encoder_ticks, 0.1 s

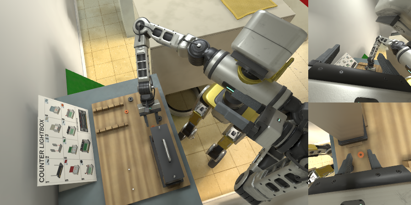R joints 75 85 -108 129 -102 34 -18, 337 -235 905, 28 47 -84, 86 -51 0, 44. L joints 74 2 -1 119 92 -92 160, 298 18 1430, 0 -100 -6, -84 3 -53, 110. Torso joints 466. Base. Camera 576 43 1845, -31 -34 -89, -69 72 -3
2906,3013,822,3510,885,2434,1846,44,2893,2073,2041,3397,3098,1003,3873,110,466,0,0,2048

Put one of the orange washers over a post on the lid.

2934,2992,769,3497,861,2410,1866,44,2893,2073,2041,3397,3098,1003,3873,110,466,0,0,2048
